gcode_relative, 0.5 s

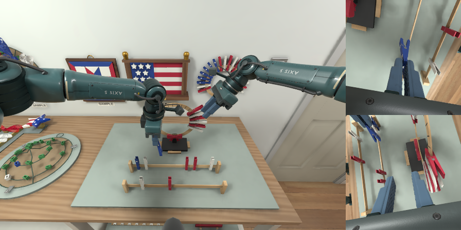R 564 -125 1117, 1 56 -83, 100 -1 1, 28. L 487 65 1038, 0 4 -100, -100 1 0, 6. Base. Camera 116 0 1435, 80 0 -59, 0 -100 0

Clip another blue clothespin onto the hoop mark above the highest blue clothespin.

T1 G91 G1 X-76.3 Y85.8 Z-36.4 A-16.3 B-0.1 C-0.2 S27.7
T2 G91 G1 X61.5 Y39.3 Z75.2 A-17.6 B0.1 C-0.1 S0.0
